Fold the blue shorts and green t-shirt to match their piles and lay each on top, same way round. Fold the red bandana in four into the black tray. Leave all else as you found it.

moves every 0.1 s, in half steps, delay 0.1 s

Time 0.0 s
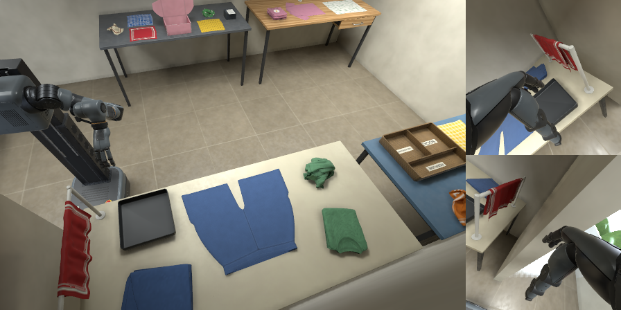C554 R249698390501600500521499402096t517487622i529606624m506607625r482607621e159655385 L361723410500600500479500598096t517513622i529394623m506393625r482393621e339737496

hold
B500500502
B499500507
B497500514
B495500522
L501500504 B494500528
B493500534
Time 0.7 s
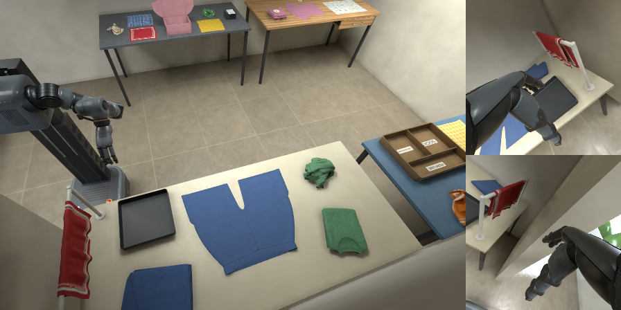C554 R253698393501600500525500403096t517487622i529606624m506607625r482607621e165656383 L364723418500600500474500597096t517513622i529394623m506393625r482393621e337737504

L500500503 B491500540
B490500546
R500500503 B489499551
L500498503 B488499556
B486499561
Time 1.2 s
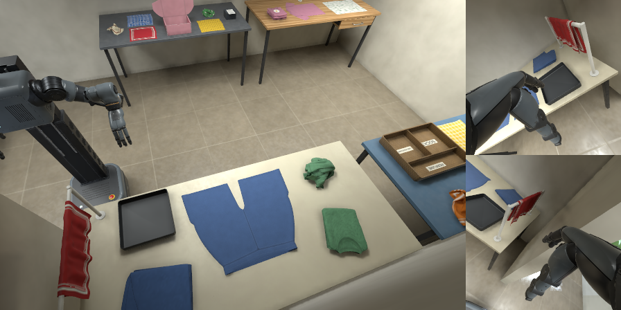C554 R266698404501600500542500409096t517487622i529606624m506607625r482607621e182655379 L371723448500600500458500591096t517513622i529394623m506393625r482393621e329737530

L500500503 B485499566
R499498501 B485499570
B484499573
B483499576
B483499579
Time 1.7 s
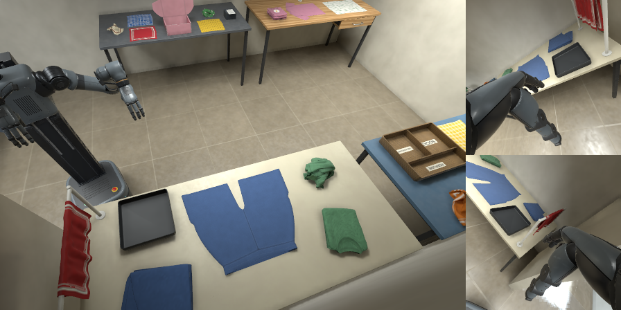C554 R282698425501600500564500423096t517487622i529606624m506607625r482607621e208655379 L371723496500600500436500577096t517513622i529394623m506393625r482393621e309737564

R499500501 L499498501 B482499581
B482498583
B482498584
B482498583
B482498581
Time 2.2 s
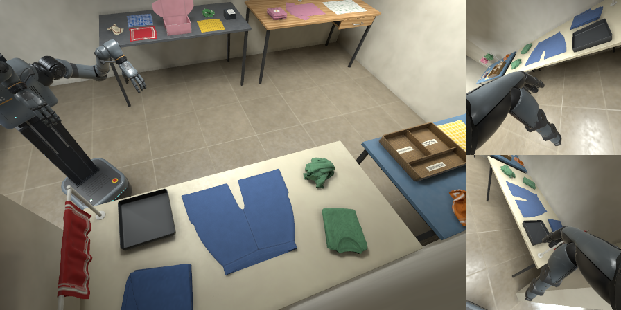C554 R293698455501600500585500447096t517487622i529606624m506607625r482607621e237655388 L356723550500600500415500553096t517513622i529394623m506393625r482393621e275737595

B482498581
B482498580
B483498578
B483498576
B484498572
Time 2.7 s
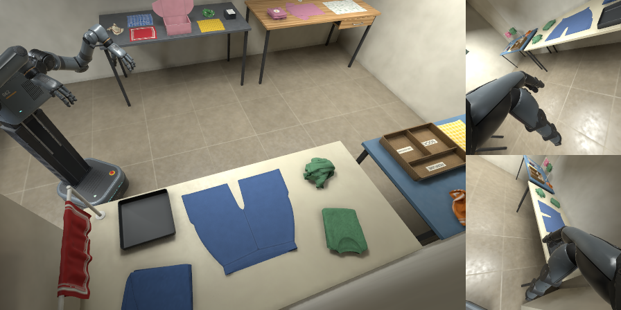C554 R294698487501600500597500476096t517487622i529606624m506607625r482607621e261655405 L324723596500600500403500524096t517513622i529394623m506393625r482393621e234737614

B485499568
B486499564
B487499561
B488499557
L501500499 B488499552
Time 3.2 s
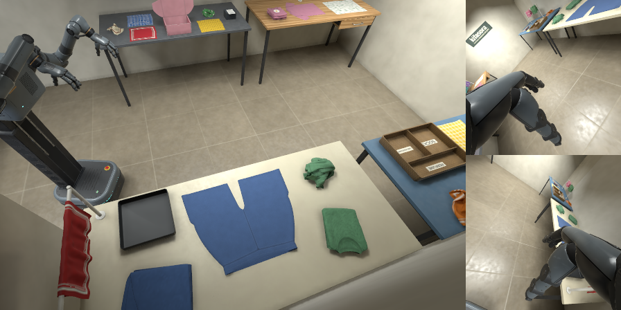C554 R287698511500600500600500501096t517487622i529606624m506607625r482607621e276655423 L289723625500600500400500499096t517513622i529394623m506393625r482393621e198737619

B490499546
B492499540
B493499534
R503500497 L503500497 B494499528
B495499522
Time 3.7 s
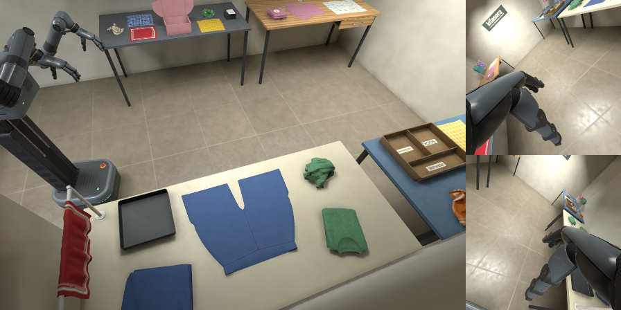C554 R280698525500600501599499517096t517487622i529606624m506607625r482607621e282655436 L264723638500600500401500483096t517513622i529394623m506393625r482393621e177737618

L501500499 B497499515
R500500497 L501500499 B498499508
L504500499 B500499503
B504499501
B508499500
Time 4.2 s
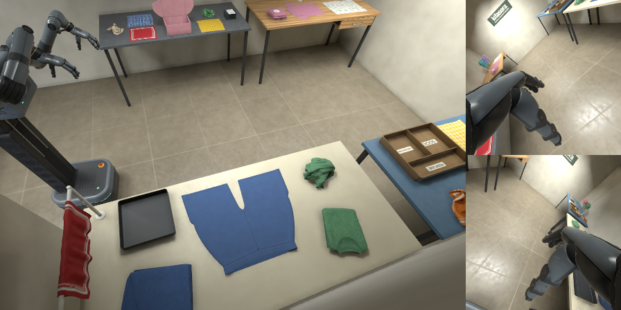C554 R278698528500600501598499520096t517487622i529606624m506607625r482607621e284655438 L258723640500600500402500479096t517513622i529394623m506393625r482393621e174737618

B512499501
B516499502
B519499504
B523500505
B528500505
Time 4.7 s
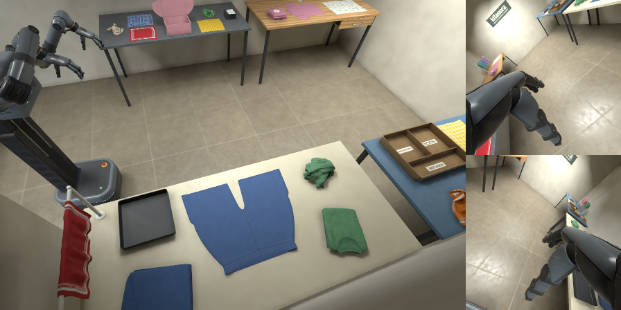C554 R286698529500600501598499519096t517487622i529606624m506607625r482607621e292655439 L268723641500600500402500480096t517513622i529394623m506393625r482393621e184737620

B531500505
B535500505
B539500506
B542500506
B545501505
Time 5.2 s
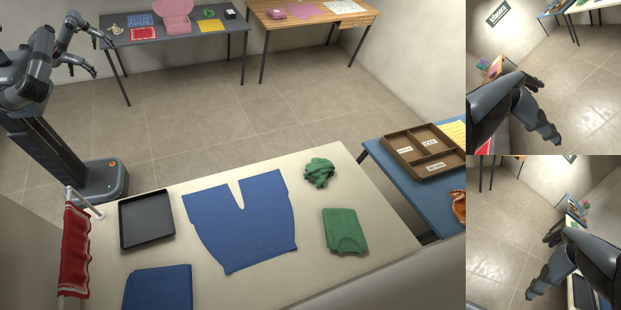C554 R305698532500600501598499519096t517487622i529606624m506607625r482607621e312655443 L287723644500600500402500481096t517513622i529394623m506393625r482393621e204737624

B548501505
B552501504
B555501503
B557501502
B559501501
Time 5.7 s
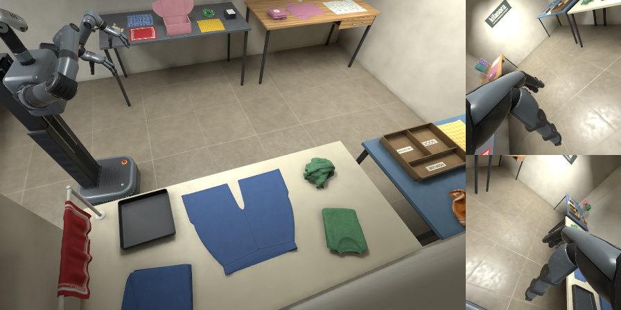C554 R333698538500600501598499520096t517487622i529606624m506607625r482607621e341655449 L315723650500600500402500480096t517513622i529394623m506393625r482393621e232737629

B562501500
B564501499
B566501498
B568501498
B570501497
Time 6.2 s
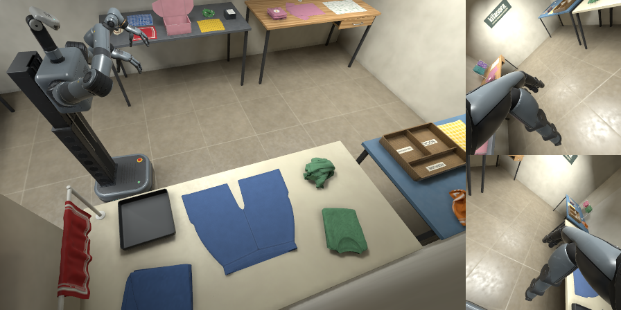C554 R368698545500600501598499520096t517487622i529606624m506607625r482607621e376655456 L349723657500600500402500480096t517513622i529394623m506393625r482393621e267737636

B571501497
B572500496
B573500496
B573500497
B574500499
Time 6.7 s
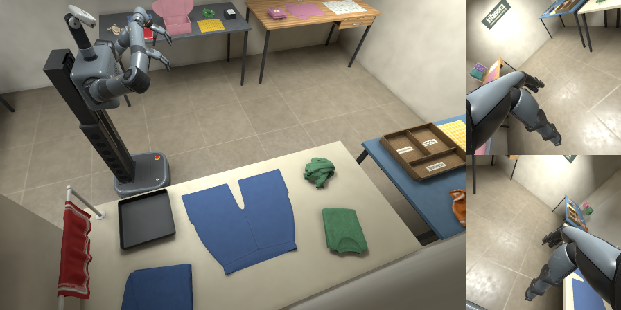C554 R408698552500600501598499519096t517487622i529606624m506607625r482607621e416655462 L390723664500600500402500481096t517513622i529394623m506393625r482393621e308737644

B574500498
B574500498
B574500498
B573500499
B573500499
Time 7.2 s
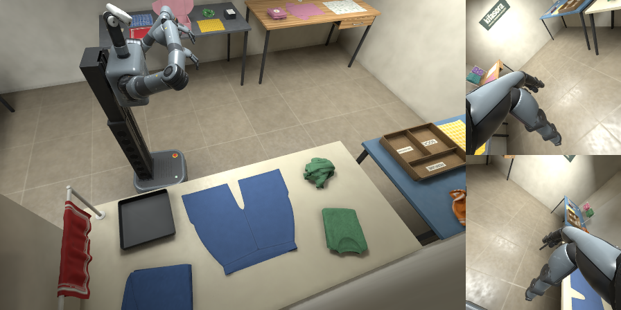C554 R448698559500600501598500518096t517487622i529606624m506607625r482607621e456655469 L431723671500600500402500481096t517513622i529394623m506393625r482393621e349737651

B572500498
R500500500 B571500498
B569500499
B568500499
B566500499
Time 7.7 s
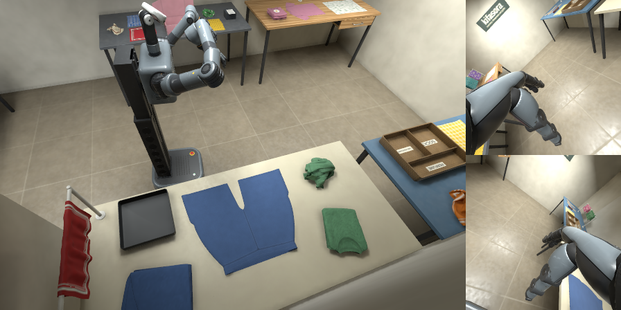C554 R487698565500600501598500518096t517487622i529606624m506607625r482607621e494655476 L471723678500600500402500482096t517513622i529394623m506393625r482393621e388737658

B564500498
B562500499
B560500499
B557500499
B554500499
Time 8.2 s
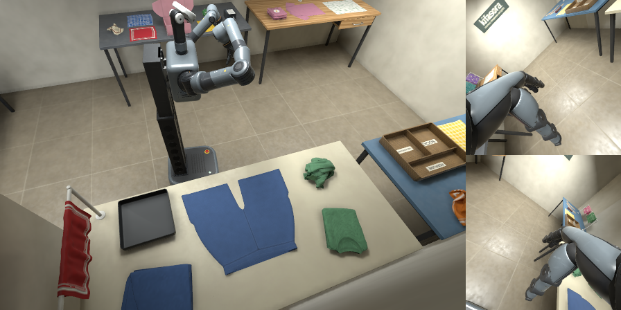C554 R522698571500600501598500518096t517487622i529606624m506607625r482607621e527655481 L505723683500600500402500482096t517513622i529394623m506393625r482393621e422737664

B551500499
B548500499
B545500499
B542500499
B538500499
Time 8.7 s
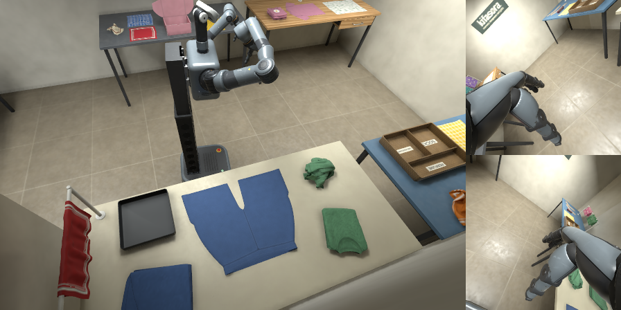C554 R549698575500600501599500517096t517487622i529606624m506607625r482607621e553655485 L533723688500600500402500483096t517513622i529394623m506393625r482393621e449737669

B535500499
B531500499
B527500500
B523500500
B520500500
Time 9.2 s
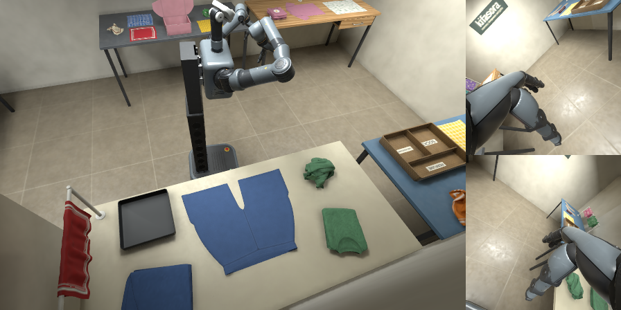C554 R566698578500600501599500517096t517487622i529606624m506607625r482607621e569655488 L550723690500600500401500483096t517513622i529394623m506393625r482393621e465737671

B516500500
B511500500
B507500500
hold
B501500498
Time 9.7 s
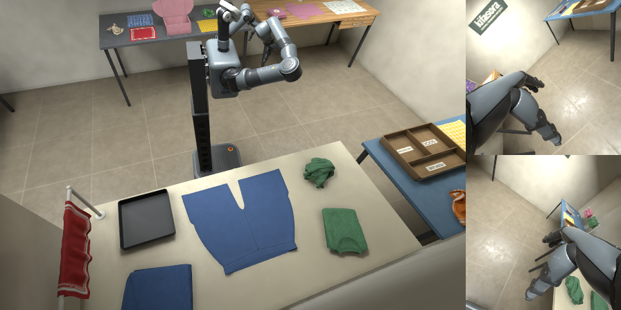C554 R573698579500600501599500517096t517487622i529606624m506607625r482607621e574655489 L557723691500600500401500483096t517513622i529394623m506393625r482393621e471737672

B502500494
B504500489
B506500484
B509500478
B511500473
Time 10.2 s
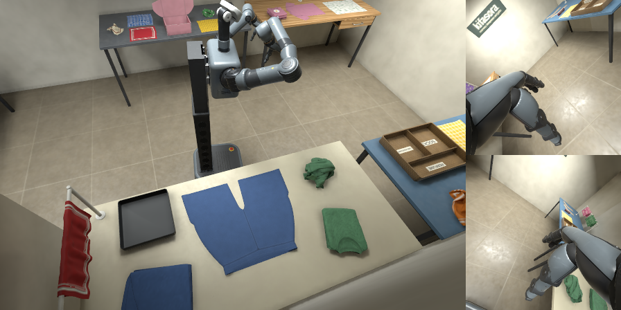C554 R575698576501600501599499513096t517487622i529606624m506607625r482607621e574655485 L564723689500600500401500487096t517513622i529394623m506393625r482393621e479737673

B512500469
L501500499 B513500465
R500500497 B515500460
L501498499 B518499455
B519499451
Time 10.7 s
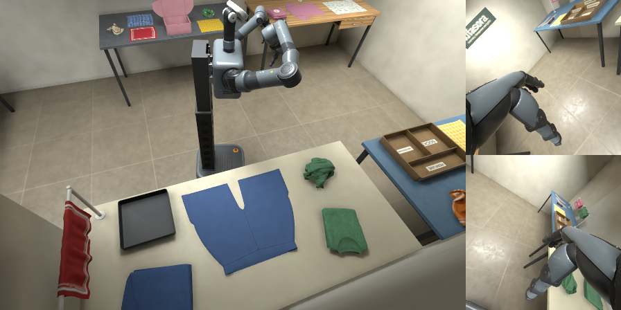C554 R584698564501600500600499500096t517487622i529606624m506607625r482607621e570656473 L588723678500600500400500500096t517513622i529394623m506393625r482393621e503737673

B521499448
B522499445
L500500497 B523499440
B525499436
B527498433
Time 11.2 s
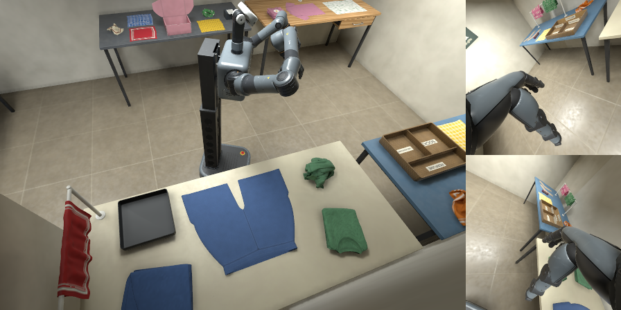C554 R595698543501600500598499479096t517487622i529606624m506607625r482607621e562656457 L623723653500600500402500521096t517513622i529394623m506393625r482393621e540737667

B528498429
B528498427
B529498426
B531498423
L499498499 B531497420
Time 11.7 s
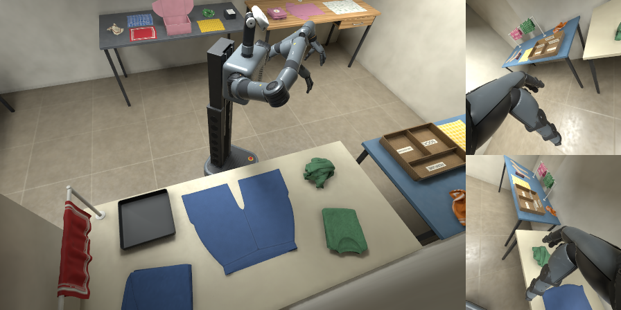C554 R602698513501600500588500453096t517487622i529606624m506607625r482607621e547656439 L659723611500600500412500547096t517513622i529394623m506393625r482393621e584737647

B532497418
R499500496 B533497418
B533497419
B533497417
B533497416
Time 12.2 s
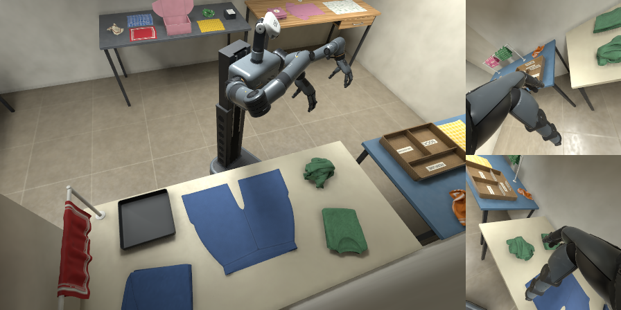C554 R600698478501600500569500428096t517487622i529606624m506607625r482607621e523656425 L685723553500600500431500572096t517513622i529394623m506393625r482393621e625737610

B533497416
B534497417
B534497418
B533497417
B533497418
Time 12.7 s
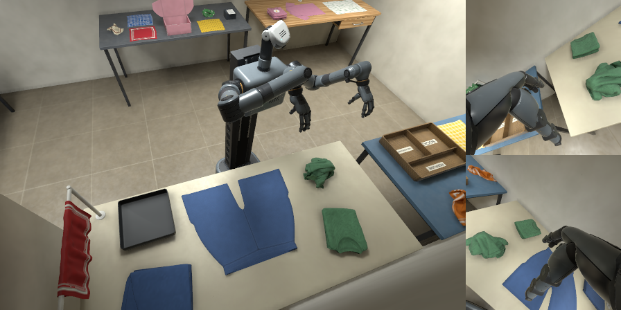C554 R586698444501600500542500409096t517487622i529606624m506607625r482607621e496656419 L691723488500600500458500591096t517513622i529394623m506393625r482393621e652737561

B532497419
B532497421
B531497423
B530497425
B529497427
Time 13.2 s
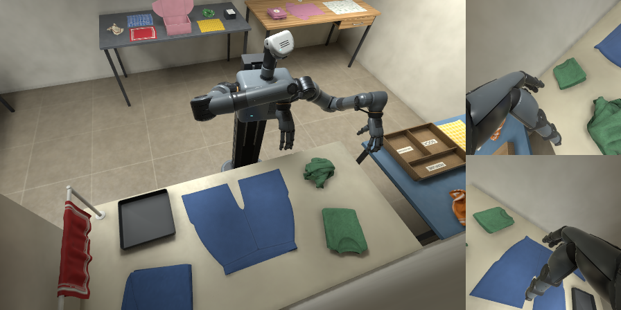C554 R563698418501600500511500401096t517487622i529606624m506607625r482607621e470656422 L676723427500600500488500599096t517513622i529394623m506393625r482393621e662737509

B529497430
B528497433
B526497436
B524497439
B523498443
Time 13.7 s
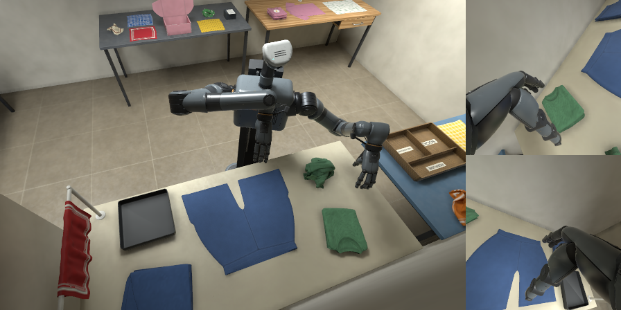C554 R537698401500600500484500401096t517487622i529606624m506607625r482607621e449656430 L648723379500600500516500599096t517513622i529394623m506393625r482393621e658737463

B522498447
B521498450
L501500501 B519498453
R500500500 B517498459
B516498463
